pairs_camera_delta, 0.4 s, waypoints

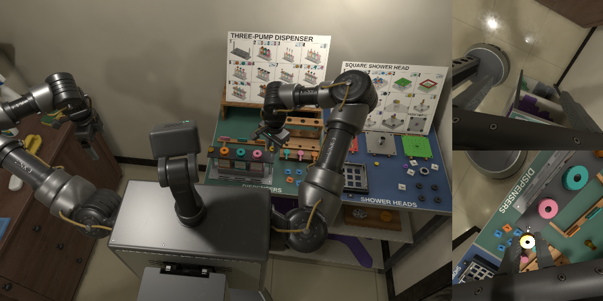R 176 -9 1253, 6 59 81, -70 -55 45, 23. L -448 -27 1152, 5 59 81, -5 -81 59, 110. Base. Camera 2057, -6 -59 -81

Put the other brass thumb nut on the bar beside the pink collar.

R: position x=+0 y=+3 z=+4 rotation rx=-0.2 ry=-1.0 rz=-1.4 grip=-5 | L: position x=+1 y=+0 z=+0 | base forward=+0 left=+0 turn_left=+0.0
